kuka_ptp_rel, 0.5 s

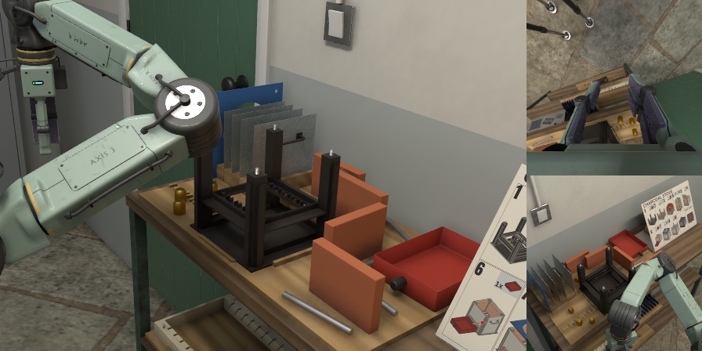R joints 18 110 -54 118 -55 107 -44, 448 250 208, 1 3 -100, 40 92 3, 46. Torso joints 606. Base. Camera 60 -813 600, 61 69 -39, 76 -64 4

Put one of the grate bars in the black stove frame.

PTP_REL {A1 20.46, A2 0.09, A3 2.10, A4 -1.33, A5 1.41, A6 1.38, A7 -6.59}
GRIP(28.2)
SET_torso({t1 -1.2})
